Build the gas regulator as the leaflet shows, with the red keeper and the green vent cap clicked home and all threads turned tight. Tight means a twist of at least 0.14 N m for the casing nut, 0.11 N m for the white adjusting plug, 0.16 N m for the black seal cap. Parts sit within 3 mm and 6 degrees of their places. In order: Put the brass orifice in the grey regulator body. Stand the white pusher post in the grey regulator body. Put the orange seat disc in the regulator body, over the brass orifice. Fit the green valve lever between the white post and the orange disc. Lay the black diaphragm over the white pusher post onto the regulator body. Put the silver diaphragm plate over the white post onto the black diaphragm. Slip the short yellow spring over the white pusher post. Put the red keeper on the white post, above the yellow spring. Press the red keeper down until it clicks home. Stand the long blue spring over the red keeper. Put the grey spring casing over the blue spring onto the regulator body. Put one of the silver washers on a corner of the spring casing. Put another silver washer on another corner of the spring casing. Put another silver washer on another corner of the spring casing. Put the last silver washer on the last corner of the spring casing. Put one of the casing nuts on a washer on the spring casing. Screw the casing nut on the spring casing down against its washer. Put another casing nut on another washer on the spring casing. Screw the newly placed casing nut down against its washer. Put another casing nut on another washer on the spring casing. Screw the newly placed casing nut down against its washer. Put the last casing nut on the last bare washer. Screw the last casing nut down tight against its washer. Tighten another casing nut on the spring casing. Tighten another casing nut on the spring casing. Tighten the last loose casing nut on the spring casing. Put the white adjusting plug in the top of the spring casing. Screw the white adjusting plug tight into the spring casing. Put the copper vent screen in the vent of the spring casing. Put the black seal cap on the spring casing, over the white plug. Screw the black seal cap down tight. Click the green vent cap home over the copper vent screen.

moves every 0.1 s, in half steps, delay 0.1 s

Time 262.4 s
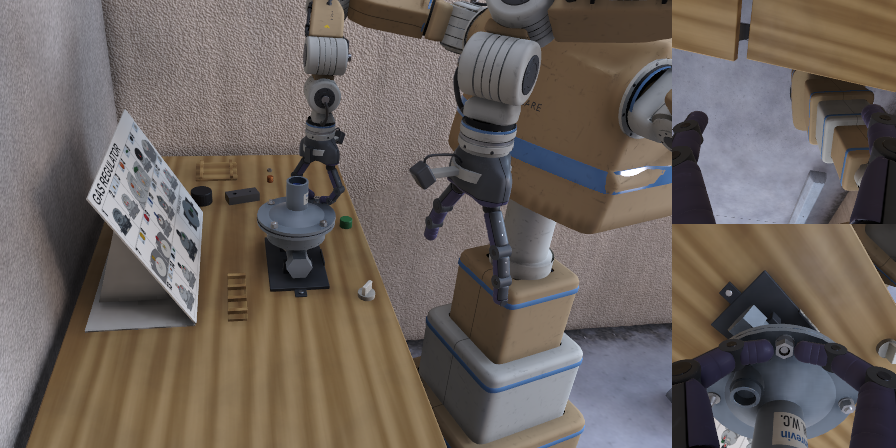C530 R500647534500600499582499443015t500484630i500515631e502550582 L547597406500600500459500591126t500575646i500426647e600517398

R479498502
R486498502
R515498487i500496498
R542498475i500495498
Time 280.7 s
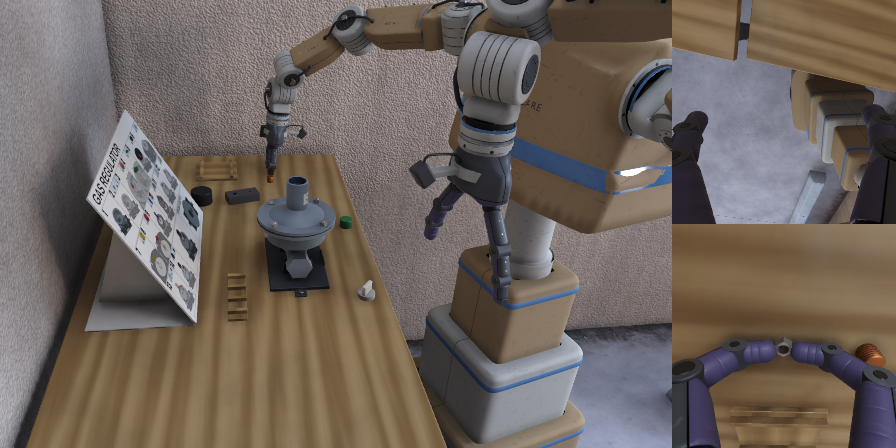C530 R464678635486599497518500402010t500486629i500512630e518575621 L547597406500600500459500591126t500575646i500426647e600518398

Rt500503499
Rt500504499i500494498
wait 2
R504478499
R505456496
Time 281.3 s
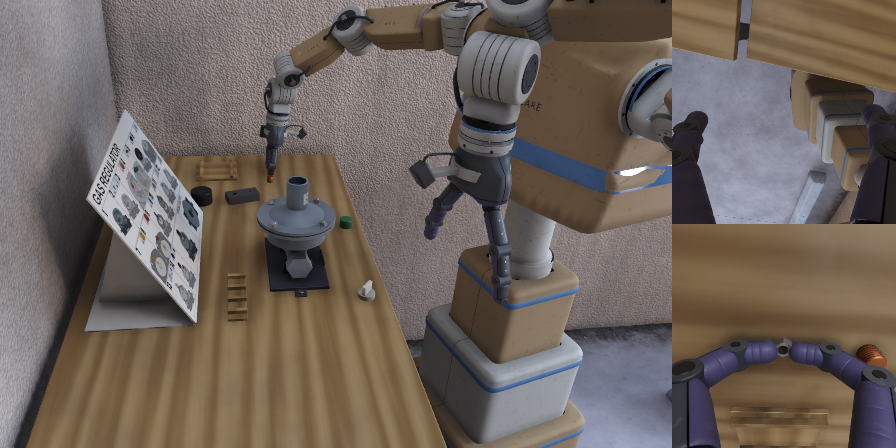C530 R464678635486599497518500402008t500487629i500511629e518575621 L547597406500600500459500591126t500575646i500426647e600518398

R506428479500488500500t500505498i500493497
R511414457502474499500
R515424425502456499500
R517440396499438498500
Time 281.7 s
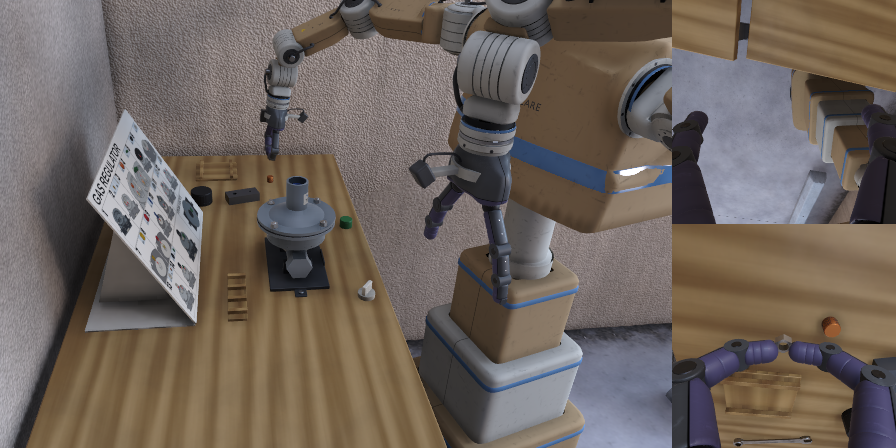C530 R465663628486599496531500405007t500487629i500511630e522566627 L547597406500600500459500591126t500575646i500426647e600518398

R517452386499430498500
R515456382499428498500
R514458378499428498500
R517458381500428497500
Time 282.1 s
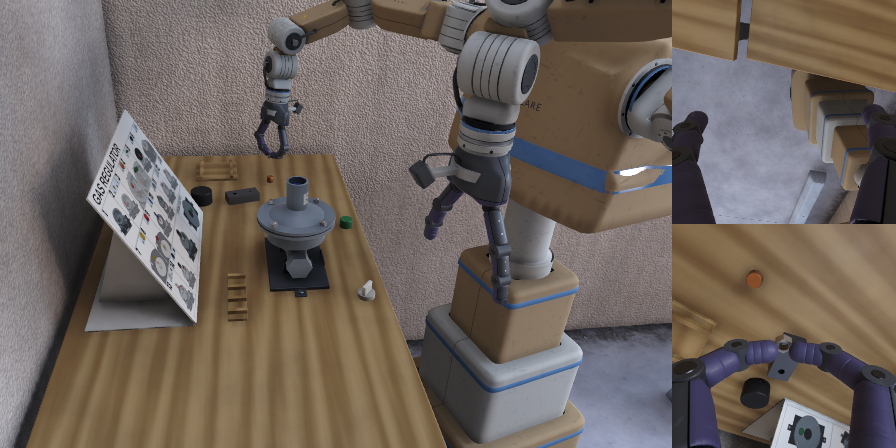C530 R468654604490599490573500432007t500487629i500511630e522561627 L547597406500600500459500591126t500575646i500426647e600518398

R517456378500426500500e461468451
R516458379499428498500e457466440
R517458384499430498500t500504498
R517458384499430498500i500494497
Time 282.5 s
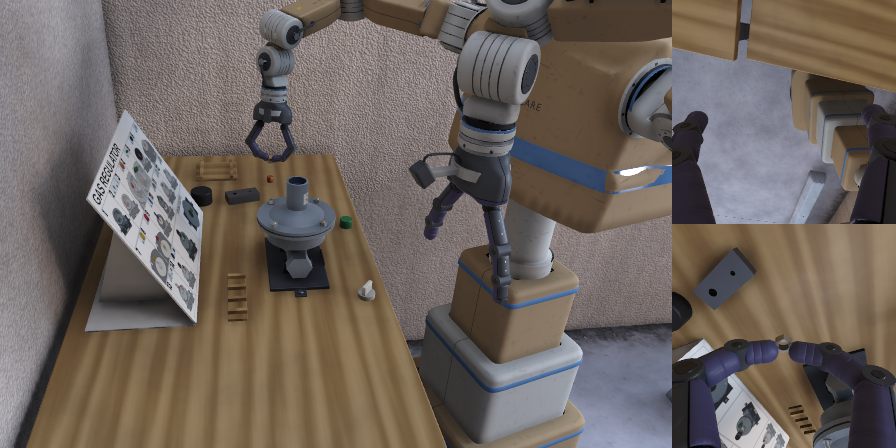C530 R470646581497599487597500474007t500487629i500511630e514555618 L547597406500600500459500591126t500575646i500426647e600518398

R515458382499430498500t500502499i500496498
R517460381500428500500
R515460382500430500500
R515460382499430498500i500497499
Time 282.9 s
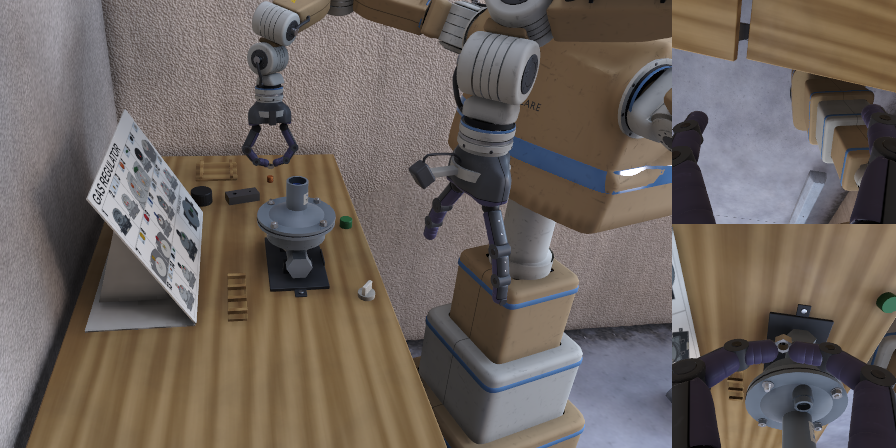C530 R474637552505599488594499534007t500487630i500511630e506549601 L547597406500600500459500591126t500575646i500426647e600517398

R515480393499438498500
R513504410498446501500
R509526448498468501500
R504534483500488500500
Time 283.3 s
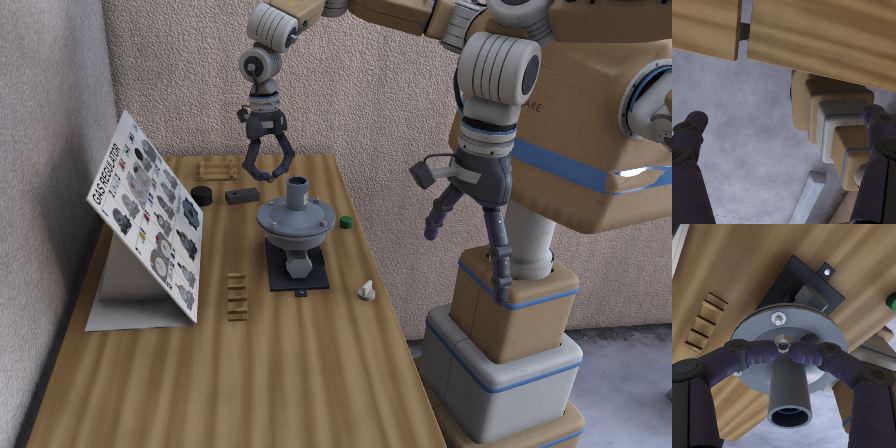C530 R476635530510599491571499571007t500487630i500511630e502545578 L547597406500600500459500591126t500575646i500426647e600517398

R501522502t500503499i500496498
hold
R503498503
hold
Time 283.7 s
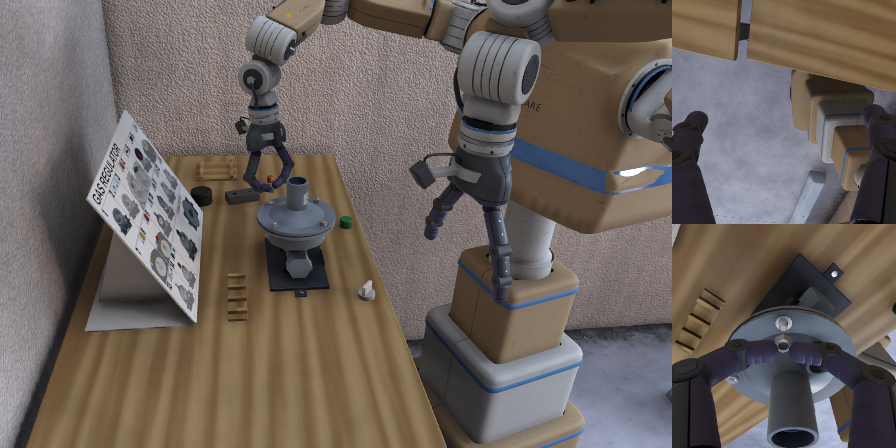C530 R476639530511599492569499572007t500487630i500511631e502548575 L547597406500600500459500591126t500575646i500426647e601517398

R503498500
hold
R503498503
hold
R503498503
hold
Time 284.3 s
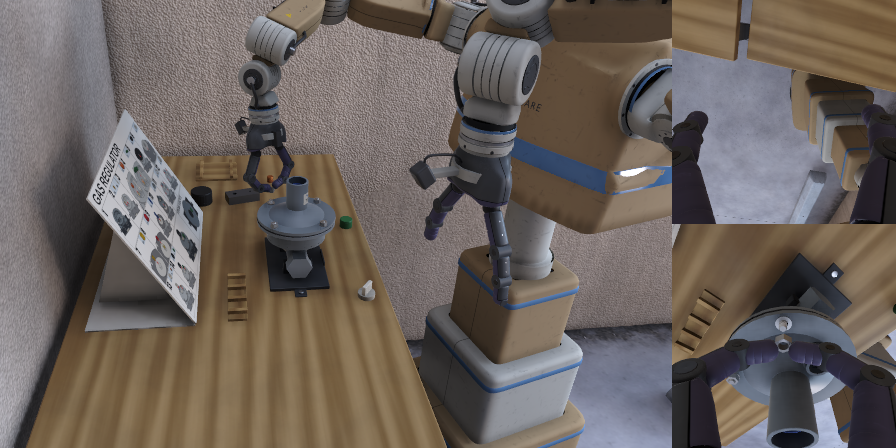C530 R476640530511599491569499572007t500487630i500511631e502549575 L547597406500600500459500591126t500575646i500426647e601517398

hold
R503498500497500500500
R503500500496500498500
R503502500496500498500
R503506500496500498500
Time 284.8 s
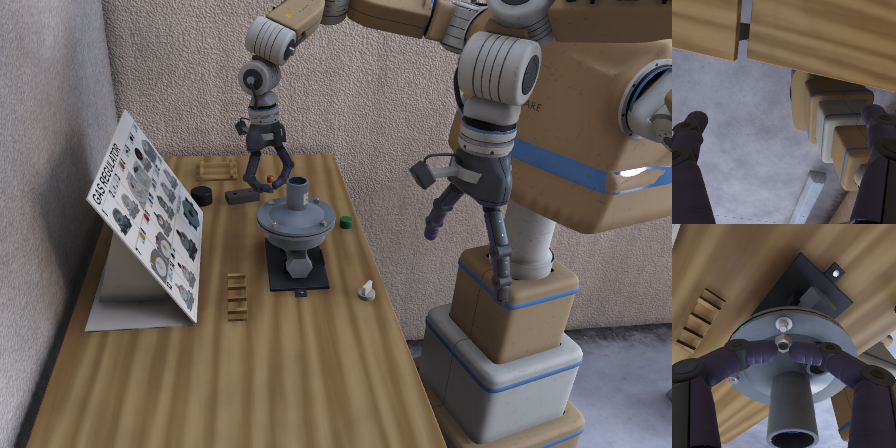C530 R476640530511599490569500572007t500487630i500511631e502549576 L547597406500600500459500591126t500575646i500426647e601517398

R504508502496500498500
R504508502
R503508500
R503508500
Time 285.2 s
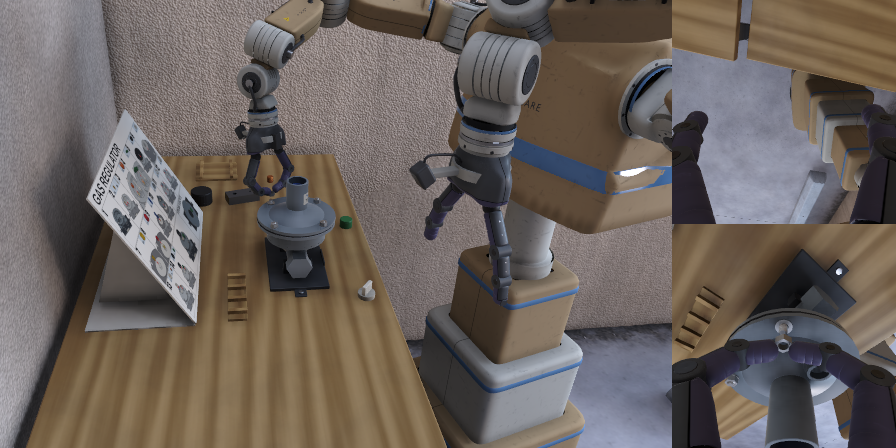C530 R476642530513598487569500572007t500487630i500511631e501551577 L547597406500600500459500591126t500575646i500426647e601517398

R501508502
R501510502
R504510502
R504508502
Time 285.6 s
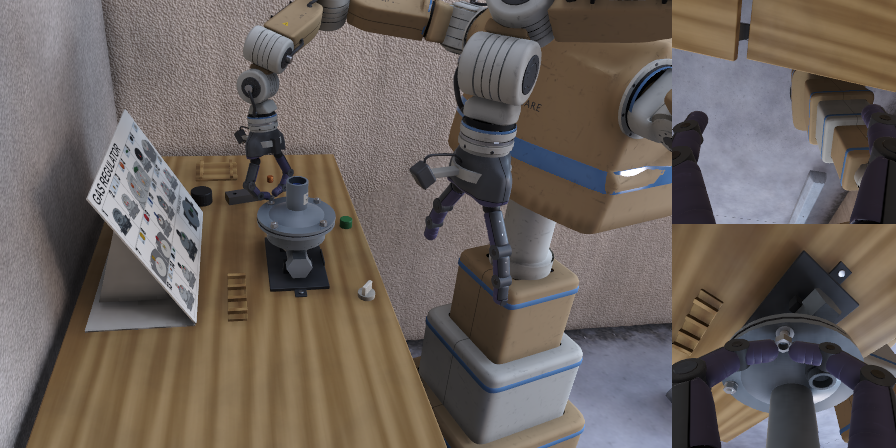C530 R476644530513598487569500572007t500487630i500511631e501552577 L547597406500600500459500591126t500575646i500426647e601517398

hold
R503496500t500503498i500495498
hold
hold
hold
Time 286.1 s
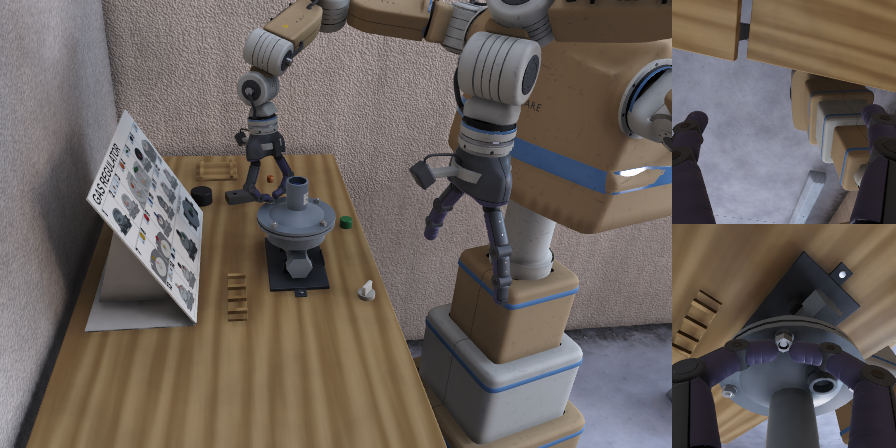C530 R476645530513598487569500572007t500488630i500511631e501553577 L547597406500600500459500591126t500575646i500426647e601518398

hold
hold
Rt500502499i500497499
Rt500501500i500499500
Rt500498500i500502500
Rt500496500i500504500
hold
Rt500498500
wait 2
R504498502501500502500
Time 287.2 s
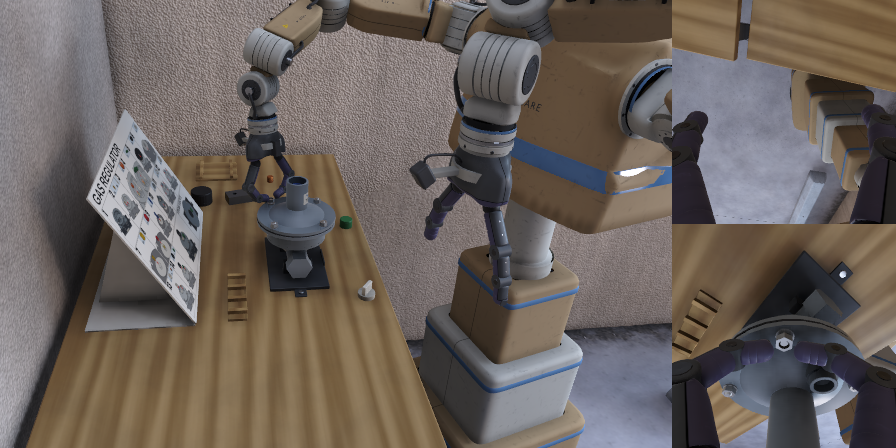C530 R476645530512598487569501572015t500484630i500515631e501553577 L547597406500600500459500591126t500575646i500426647e601517398

R504500502504500505500
R501502502508500509500
R501504502513500512500
R503504500517500514500
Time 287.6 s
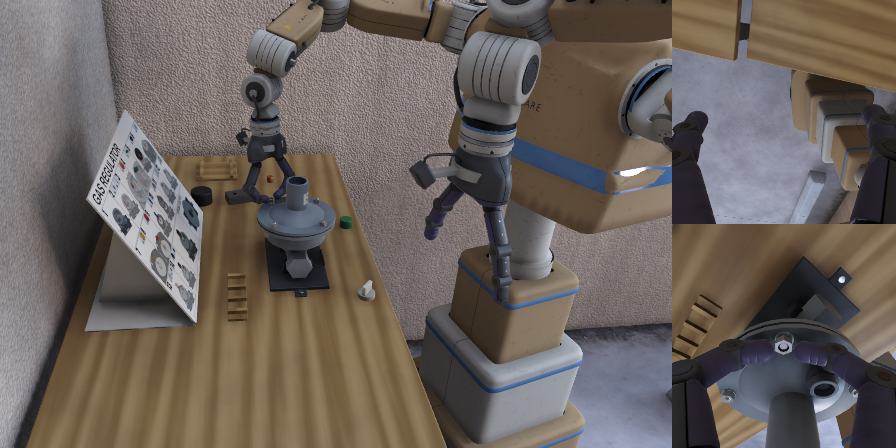C530 R476646530508599492569501572015t500484630i500515631e501552576 L547597406500600500459500591126t500575646i500426647e601517398

R502504499513500512500
R502502496508500509500
R502500487
R502498480
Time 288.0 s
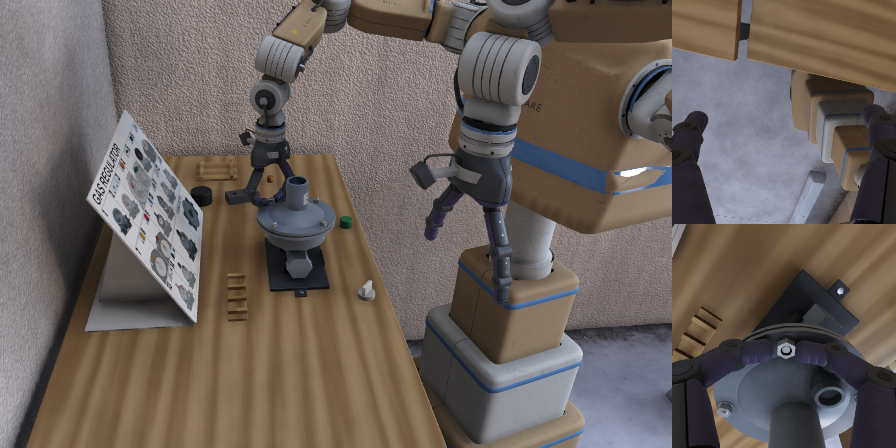C530 R476647529500600500569500572015t500484630i500516631e501552571 L547597406500600500459500591126t500575646i500426647e601517398

R498498479500500500500
R504496492i500497499
R525498521i500495498
R535498536i500494498
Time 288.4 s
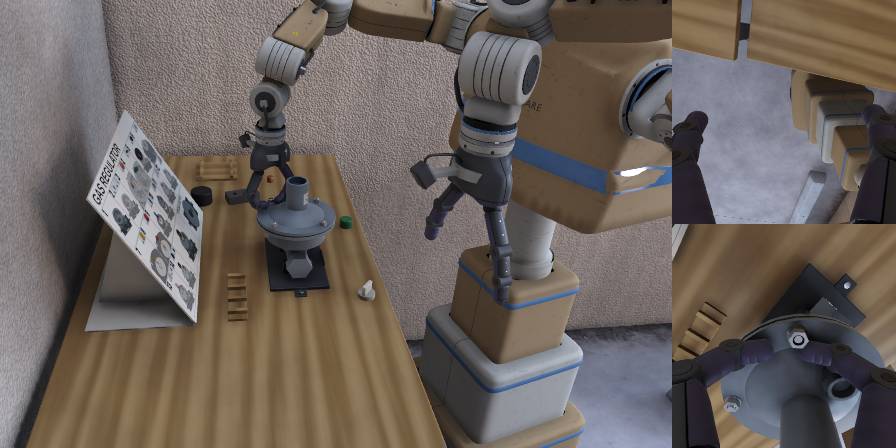C530 R476647527500600500569500572017t500484630i500518631e502552567 L547597406500600500459500591126t500575646i500426647e600517398

R518496521
R496498508i500499500
R487500506t500503499i500501501
R485498510i500502501
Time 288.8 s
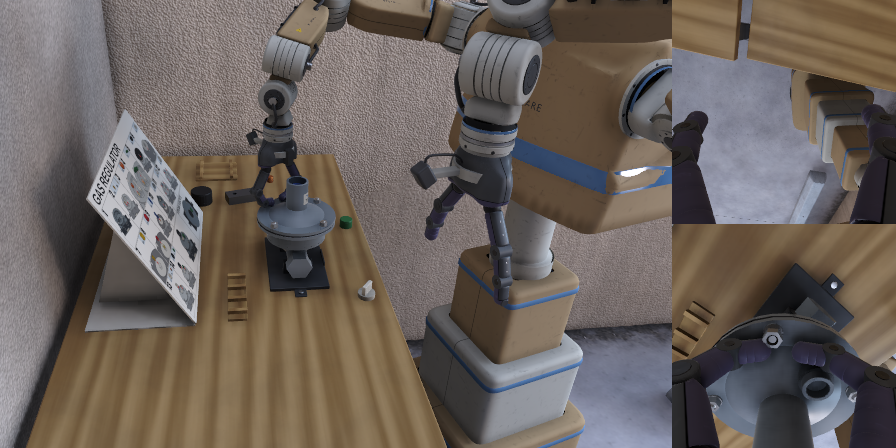C530 R479647530500600500569500572015t500482631i500514630e501552573 L547597406500600500459500591126t500575646i500426647e601517398

R489498518t500503499
R494498524
R502500524t500504498
R500500513
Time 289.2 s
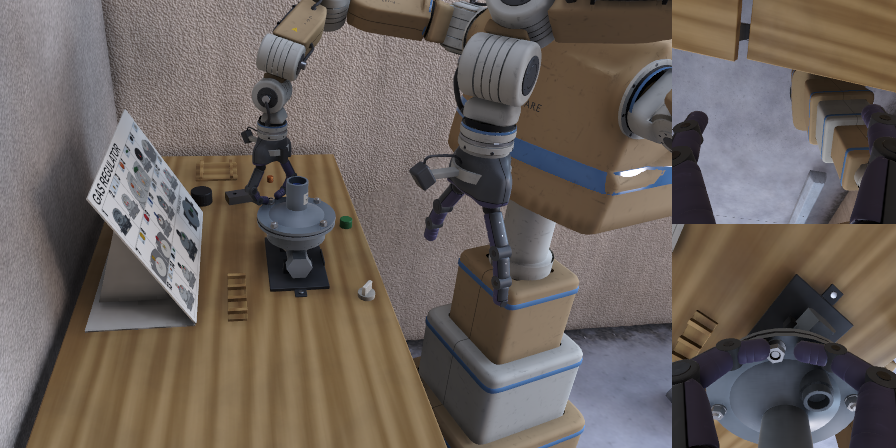C530 R476647533500600500569500572017t500481631i500515631e501552574 L547597406500600500459500591126t500575646i500426647e601517398

R481500484t500506497
R473498468
R488496479t500502499
R509498495t500498501
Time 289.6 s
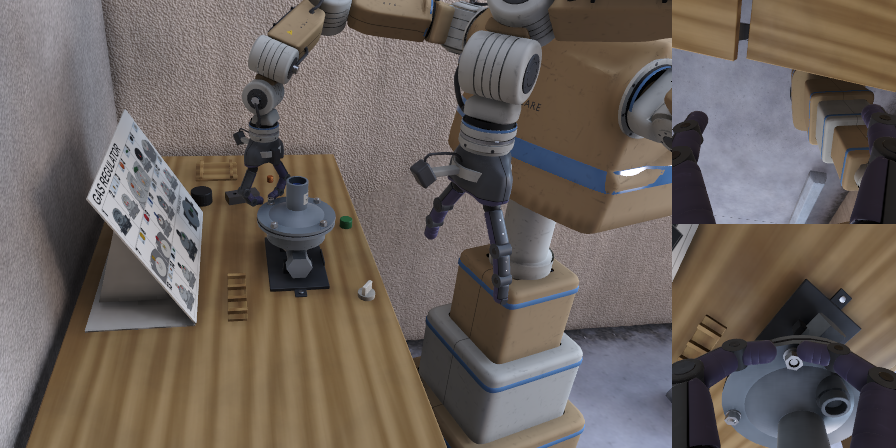C530 R472647530501600501569499572016t500486629i500519632e501553569 L547597406500600500459500591126t500575646i500426647e601517398

R517498496i500495498
R518498493i500495498
R515496487i500495498
R509496482i500494498
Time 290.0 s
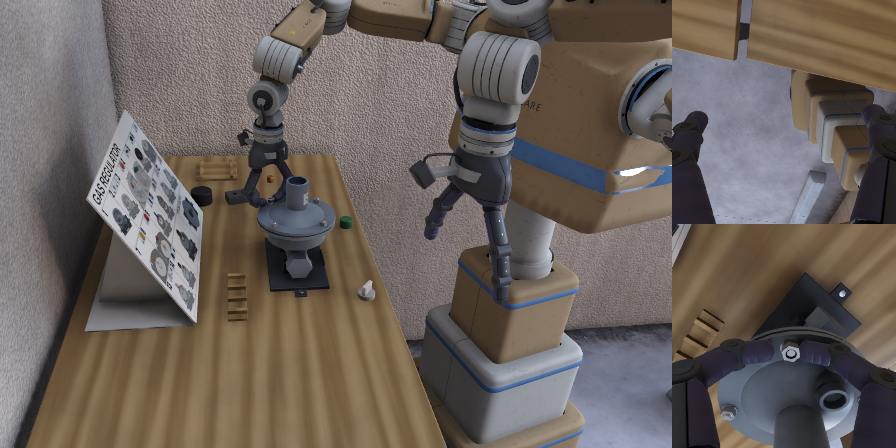C530 R475647529500600500569499572017t500484630i500518632e501552570 L547597406500600500459500591126t500575646i500426647e601517398

R502496480i500494497
R505496490i500493497
R524498519
R534498537i500493497
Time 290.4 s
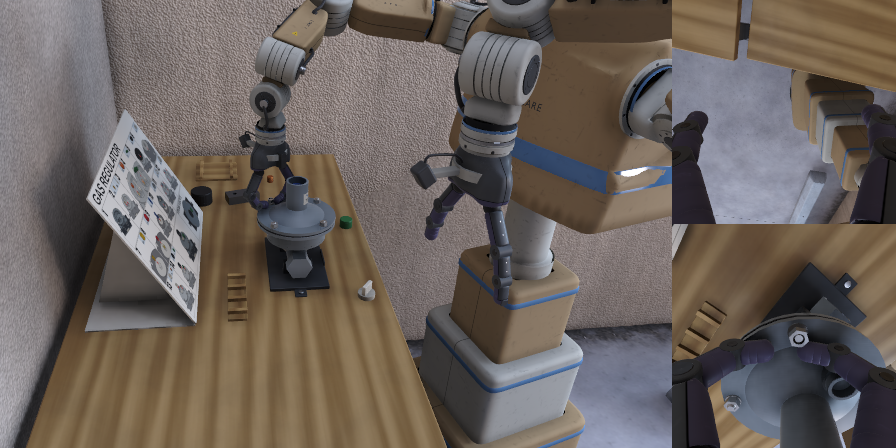C530 R476647527500600500569500572015t500484630i500516631e501553568 L547597406500600500459500591126t500575646i500426647e600518398

R518498524i500499499
R496496508i500502501
R485498507i500503502
R483498511
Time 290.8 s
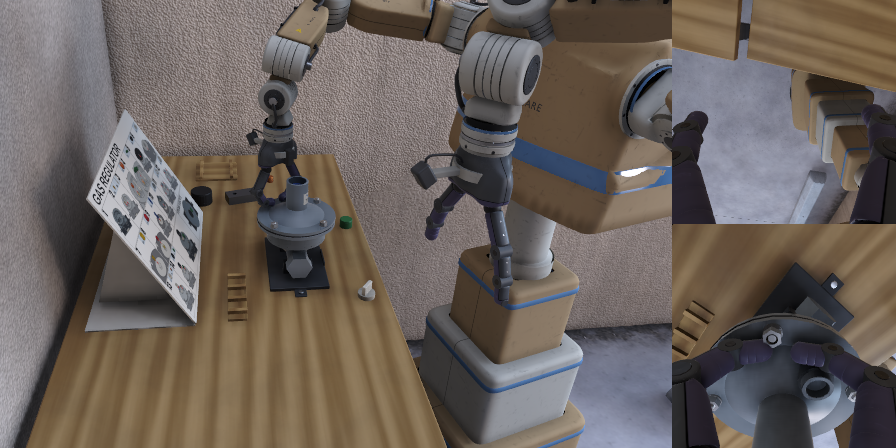C530 R479647530500600500569500572014t500483631i500513629e501552573 L547597406500600500459500591126t500575646i500426647e601517398

R489498518t500502499i500502501
R495498522
R504498526t500503499
R500500513t500505499
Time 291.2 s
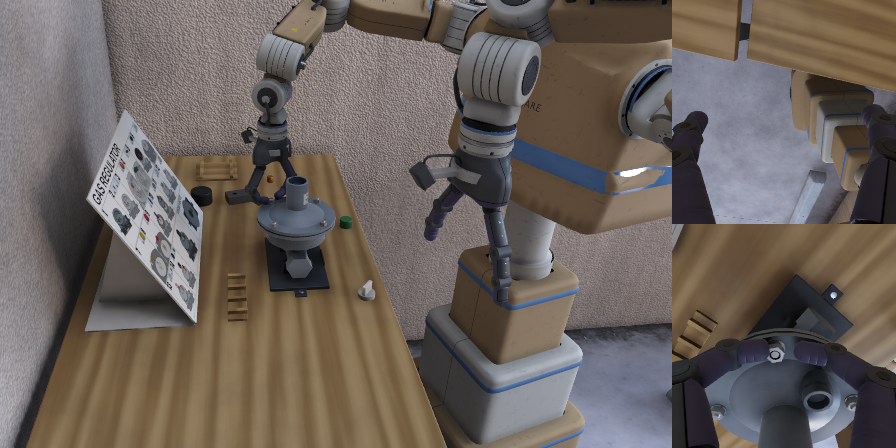C530 R476647532500600500569500572018t500481631i500515631e501552574 L547597406500600500459500591126t500575646i500426647e601517398

R481500484t500506498
R473500468t500506498
R486498478t500502499
R508496494t500499500
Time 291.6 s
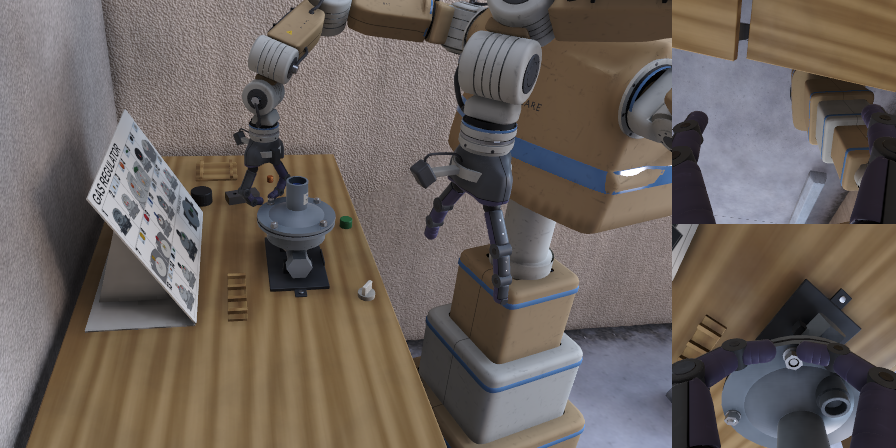C530 R472647530501600501569499572016t500486629i500519631e501553569 L547597406500600500459500591126t500575646i500426647e601517398

R517498496t500498501i500496499
R519498492i500495499
R517498486i500495499
R510498481t500499500
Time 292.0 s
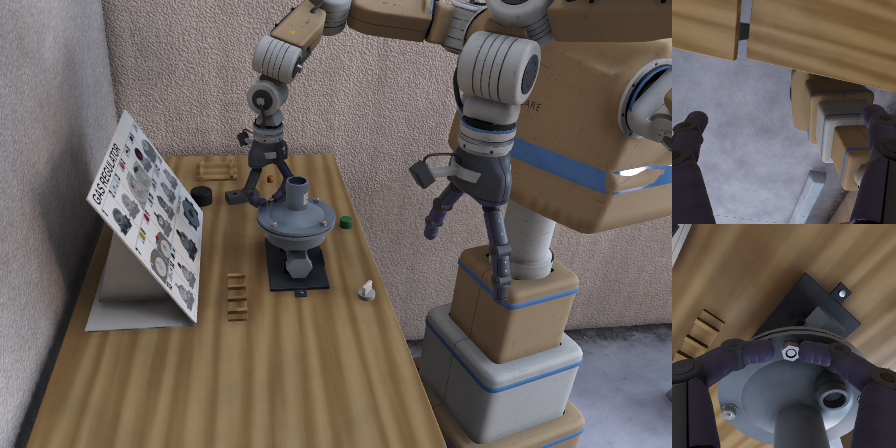C530 R475647529500600500569500572017t500485630i500518631e501553570 L547597406500600500459500591126t500575646i500426647e600518398

R502498480i500494499
R506498492i500494498
R525498521i500493498
R534498537
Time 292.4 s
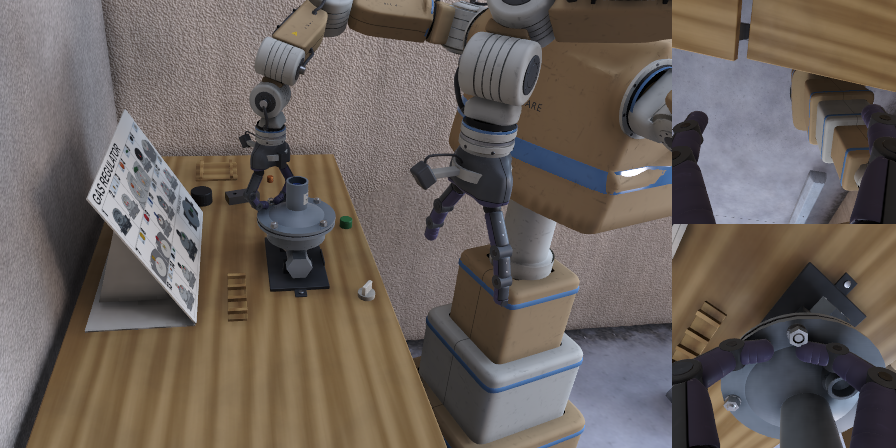C530 R477647527500600500569500572014t500484630i500515631e501553568 L547597406500600500459500591126t500575646i500426647e600518398

R517498523i500499499
R496498508i500502501
R485498504i500503501
R483498511t500502499
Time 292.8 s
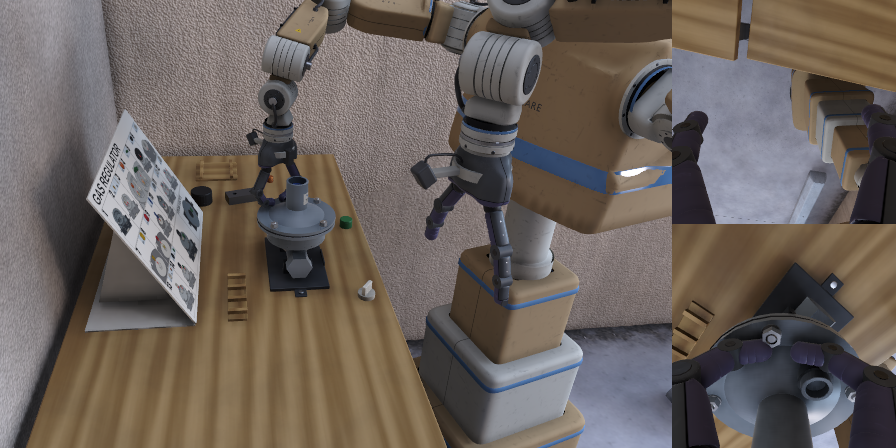C530 R479647530500600500569500572014t500483631i500513630e501553573 L547597406500600500459500591126t500575646i500426647e601517398

R487498519
R495498522i500501500
R504498523
R500500513t500505498
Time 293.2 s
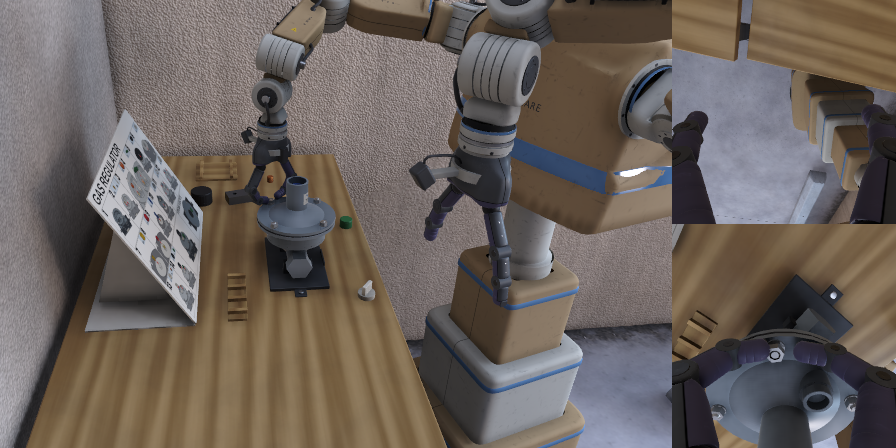C530 R476647533500600500569500572018t500481631i500515631e501552574 L547597406500600500459500591126t500575646i500426647e601517398

R481500484
R472498466t500506498
R486496478t500502499
R509498495t500499501
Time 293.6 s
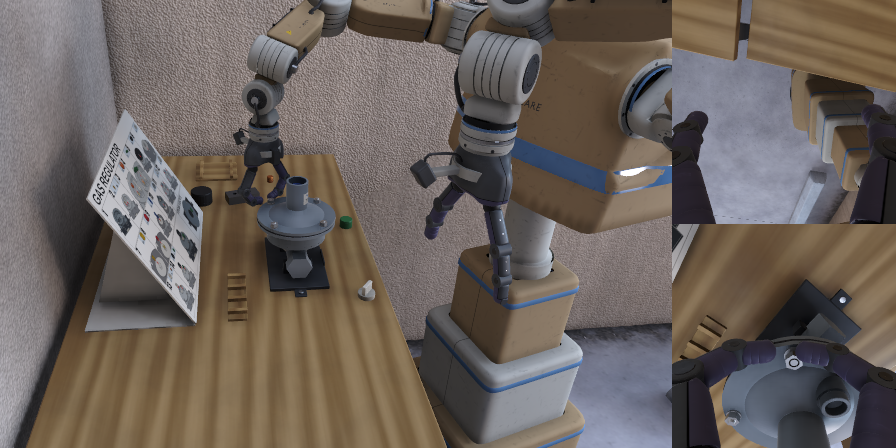C530 R472647530501600501569499572015t500486629i500518631e501553570 L547597406500600500459500591126t500575646i500426647e601517398

R520498496t500498501
R521498490t500498501i500497500e502494487
R517496483i500497500e503496479
R510496481
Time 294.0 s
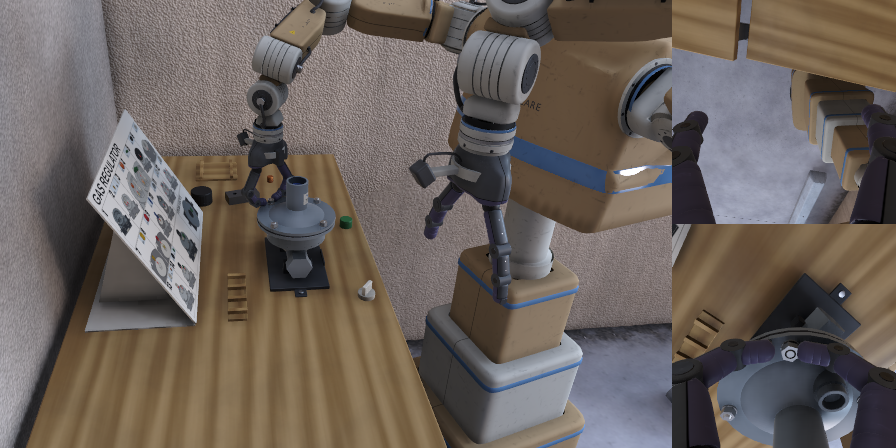C530 R475647529500600501569499572016t500485630i500518631e501553570 L547597406500600500459500591126t500575646i500426647e601517398

R503498479i500496499
R505498490
R525498521i500494498
R535498538
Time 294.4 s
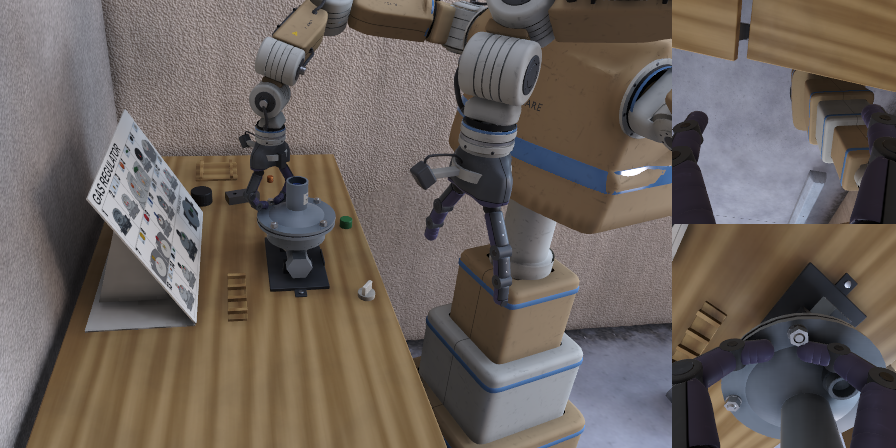C530 R476647527500600500569500572015t500484630i500516631e501552567 L547597406500600500459500591126t500575646i500426647e600517398

R518498524i500498499
R495498507i500501501
R485498504i500502501
R482498507
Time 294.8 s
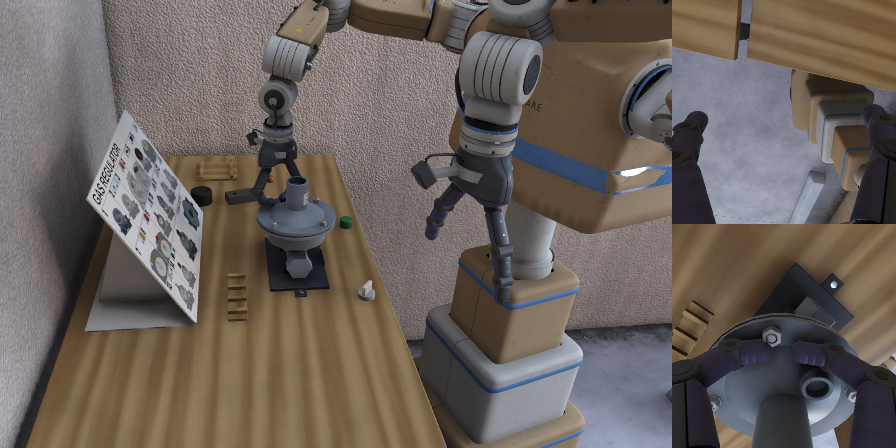C530 R479647530500600500569500573014t500483631i500514630e501552573 L547597406500600500459500591126t500575646i500426647e601517398

R485498504
R492498499t500502499i500501500
hold
hold
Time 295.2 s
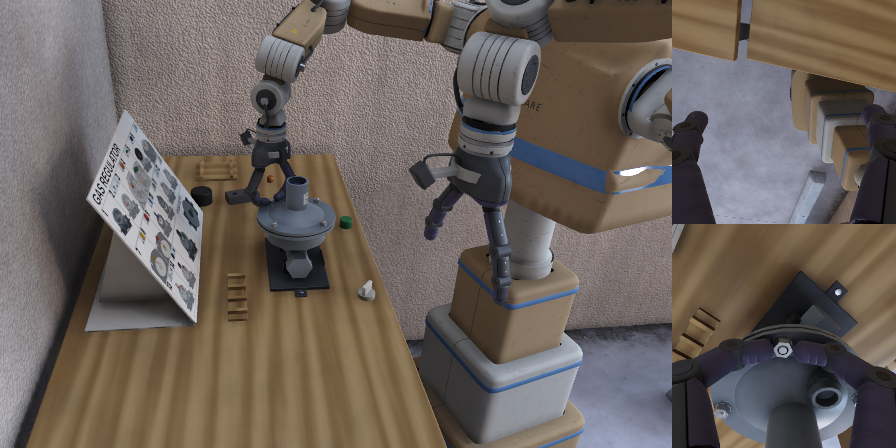C530 R476647530500600500569500572014t500484630i500515631e501552572 L547597406500600500459500591126t500575646i500426647e601517398

R501498489t500499500
R499498480
R496498477
R498498486
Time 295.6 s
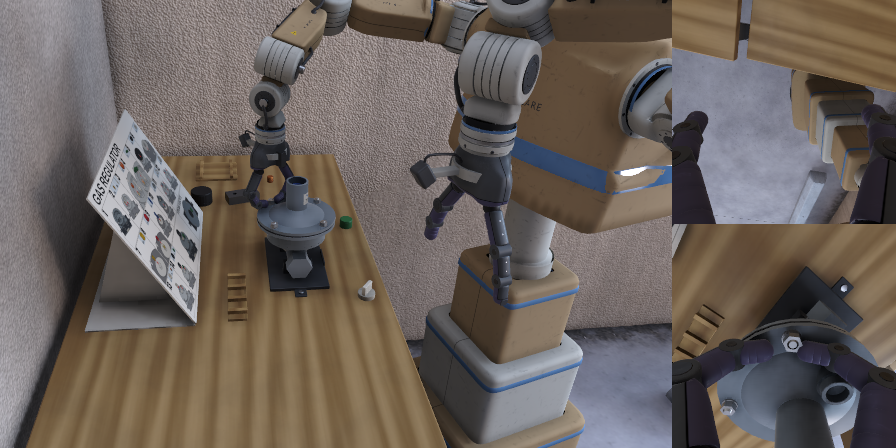C530 R476647528501600500569499572017t500484630i500518631e501553569 L547597406500600500459500591126t500575646i500426647e601517398

R518498511i500495498
R537498534i500493498
R525498529i500496499
R502498509t500501500
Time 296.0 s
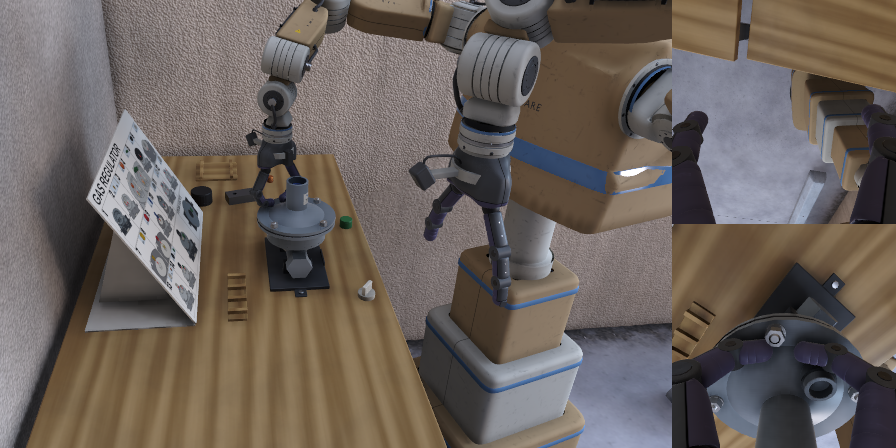C530 R479647530500600500569500572016t500482631i500515630e501552573 L547597406500600500459500591126t500575646i500426647e600517398

R487498506i500501500
R484498509t500503499
R487500516t500503499
R494500521t500503499
